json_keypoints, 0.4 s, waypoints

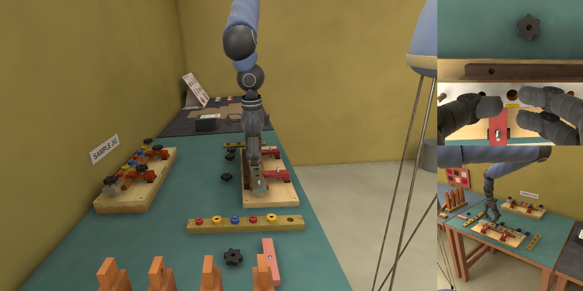R 565 -137 87, 1 -7 -100, 8 -99 7, 15, tips 0 -19 158, 15 18 160, -15 18 160. Camera 511 585 426, 21 -91 -36, -98 -19 -9
{"arm": {"points": [564.2, -128.3, 207.2, 563.5, -119.5, 86.2, 566.5, -154.2, 88.7], "thumb": [0.0, -19.4, 158.3], "index": [15.2, 18.0, 160.0], "middle": [-15.2, 18.1, 159.7]}}

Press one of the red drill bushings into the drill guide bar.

{"arm": {"points": [560.2, 18.4, 195.4, 561.4, 31.6, 74.6, 560.2, -6.1, 76.4], "thumb": [0.0, -20.9, 159.1], "index": [15.2, 19.3, 160.6], "middle": [-15.2, 19.6, 160.3]}}
